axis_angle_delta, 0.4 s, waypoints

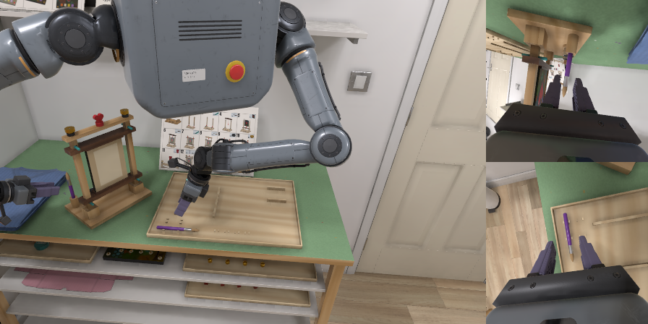R 78 40 914, 21 37 -90, 87 -49 0, 46. L 311 410 929, 41 -81 -41, 89 45 0, 26. Base. Camera -728 248 1593, 75 -40 -52, -44 -90 5

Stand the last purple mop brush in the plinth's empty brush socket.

right position: 0.0 0.0 -4.0; rotation: 0.47 0.30 -0.83 0.1; gripper: 2.4
left position: 0.0 0.0 0.0
base: 0.0 0.0 0.0
